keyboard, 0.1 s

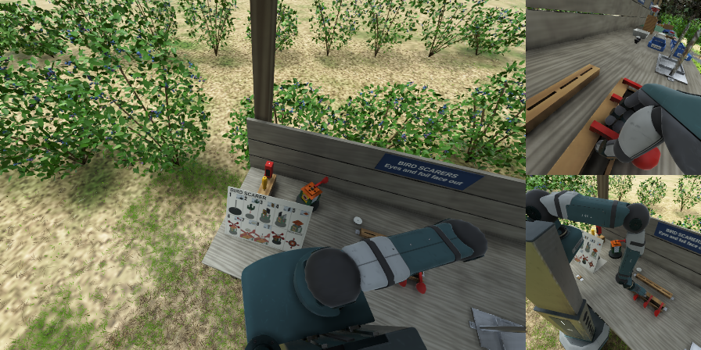R 600 1008 221, 12 90 42, 96 1 -29, 26, tips 15 26 125, 21 67 126, 4 67 125. Base. Camera 1051, 0 80 60, 100 0 0

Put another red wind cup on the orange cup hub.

> x11 middle 0 -1 1
